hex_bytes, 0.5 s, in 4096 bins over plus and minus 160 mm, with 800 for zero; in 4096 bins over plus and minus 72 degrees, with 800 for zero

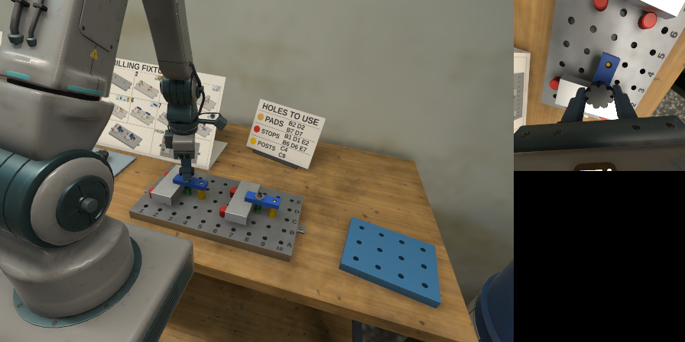R -143 445 601, 0 100 1, 16 1 -99, 40. Base. Camera 552, 5 58 81, 100 -9 0

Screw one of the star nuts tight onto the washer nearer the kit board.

7FA7FA8127FC802EA1C49800800800
